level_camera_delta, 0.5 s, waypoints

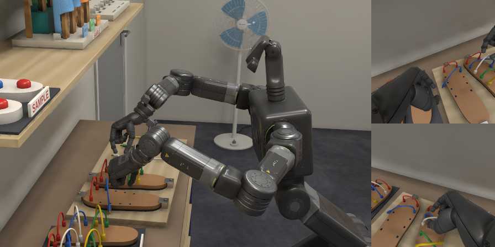R -200 760 1655, -5 88 -47, -99 0 10, 10, tips 15 29 125, 15 64 126, 7 44 74, -10 40 66, -22 39 60. L -163 761 1423, 4 93 36, 100 -3 -5, 9, tips 15 -29 124, 15 -64 125, 6 -43 74, -10 -40 66, -22 -39 59. Base. Camera 911, 1 37 93, 100 -3 0

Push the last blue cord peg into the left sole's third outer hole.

R500500500500500500501t500500500i500500500m500500500r500500500l500500500 L477510522464483496500t500500500i500500500m500500499r500500500l500500500 B500500500
